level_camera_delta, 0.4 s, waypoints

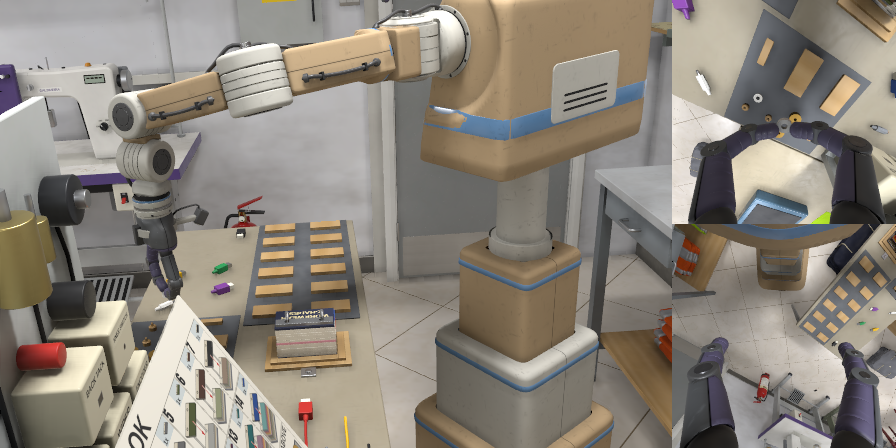R 154 96 1488, 0 100 0, -79 0 -61, 126, tips 0 -74 146, 0 74 147. L -312 522 1007, -1 100 0, 55 1 -83, 10, tips 0 14 130, 0 -13 130. Base. Camera 623, -2 38 93, 100 6 0

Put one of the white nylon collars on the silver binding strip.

R501500500500500500500 L630491464499556499490t500496498i500505498 B500500500
